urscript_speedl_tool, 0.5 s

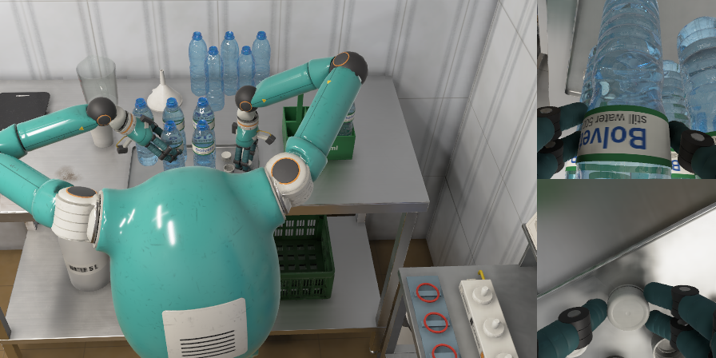R -27 1355 1412, -1 100 0, -37 0 -93, 25, tips 0 -22 145, 12 20 146, -12 20 147. L -233 1234 1344, 65 71 26, -38 1 92, 53, tips 0 35 145, 12 -35 146, -12 -34 146. Base. Camera 1384, 2 71 70, 100 -3 0

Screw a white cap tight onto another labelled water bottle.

speedl(in_tool([0.000, 0.002, -0.169, 0.00, 0.00, -1.48]), a=5) # right
rq_move(239) # right
set_thumb([0.000, 0.019, -0.008]) # right
set_index([0.000, -0.016, -0.005]) # right
set_middle([0.000, -0.015, -0.005]) # right
speedl(in_tool([0.000, 0.000, 0.000, 0.00, 0.00, 0.00]), a=5) # left
rq_move(180) # left
set_thumb([0.000, -0.002, 0.000]) # left
set_index([0.000, 0.002, 0.000]) # left
set_middle([0.000, 0.003, 0.000]) # left
set_base([0.000, 0.000, 0.000])
